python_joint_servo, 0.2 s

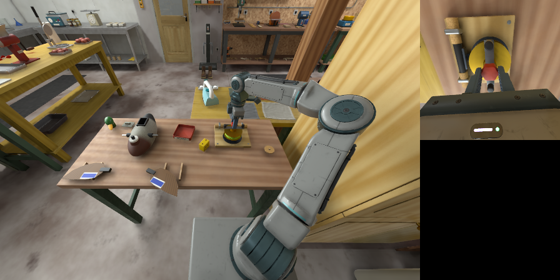R joints 46 50 82 94 -50 80 -51, 585 30 120, 0 1 -100, -100 -5 0, 31. Torso joints 437. Camera 19 154 601, 68 0 -73, 1 -100 0
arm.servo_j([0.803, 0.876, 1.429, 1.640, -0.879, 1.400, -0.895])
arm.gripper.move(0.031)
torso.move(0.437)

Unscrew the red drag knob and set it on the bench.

arm.servo_j([0.821, 0.954, 1.518, 1.636, -0.954, 1.477, -1.377])
arm.gripper.move(0.021)
